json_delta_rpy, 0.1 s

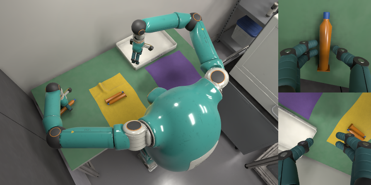R 415 -48 237, 0 -1 -100, -57 82 -1, 49, tips 0 -34 145, 12 33 147, -12 33 147. L 483 437 17, 0 0 -100, -96 -26 0, 30, tips 0 24 145, 12 -23 146, -12 -23 147. Base. Camera -161 372 1201, 36 -27 -89, -57 -82 2

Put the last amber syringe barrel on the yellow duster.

{"right": {"position": {"x": 9.2, "y": 3.0, "z": -18.6}, "rotation": {"roll": -0.2, "pitch": 0.4, "yaw": 6.6}, "grip": 0.40}, "left": {"grip": 0.18, "thumb": {"thumb_x": 0.0, "thumb_y": -1.3, "thumb_z": 0.0}, "index": {"index_x": 0.0, "index_y": 1.4, "index_z": 0.0}, "middle": {"middle_x": 0.0, "middle_y": 1.5, "middle_z": -0.2}}}
